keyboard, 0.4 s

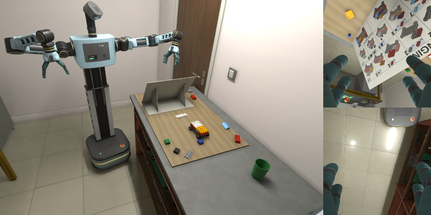R -642 449 1072, 0 100 0, 85 0 52, 112, tips 19 -66 131, 19 66 131, -19 66 131, -19 -66 131. L 94 475 1443, -21 92 -34, 85 0 -53, 86, tips 19 51 132, 19 -51 131, -19 -51 131, -19 51 131. Base. Camera 1702, 2 53 85, 100 -4 0

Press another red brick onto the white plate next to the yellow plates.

R> w1 L> w1 x1 B -74 63 -7.3
